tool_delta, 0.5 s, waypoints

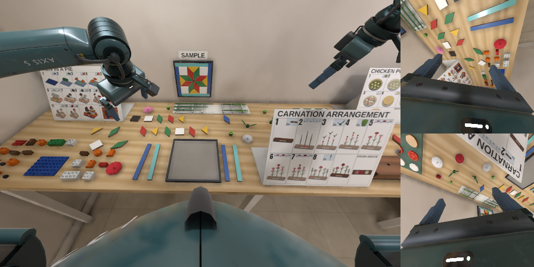R 402 189 444, -15 93 32, -74 11 -66, 110. L -228 254 376, -26 90 34, -54 15 -83, 110. Base. Head 0 46. Camera 537, 0 72 70, 100 0 0

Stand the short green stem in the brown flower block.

R500500500 L500500500 B554584527
